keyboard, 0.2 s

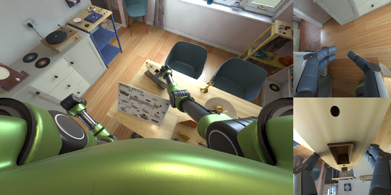R 138 861 667, -32 89 33, -72 0 -69, 105, tips 0 -62 146, 12 59 147, -12 61 147. L -552 727 225, -69 72 -9, 52 58 63, 27, tips 0 22 146, 12 -21 147, -12 -21 147. Base. Head 0 66. Camera 1732, 0 91 41, 100 0 0

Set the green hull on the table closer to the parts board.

R> x16 thumb 0 14 -3 index 0 -10 -2 middle 0 -11 -1
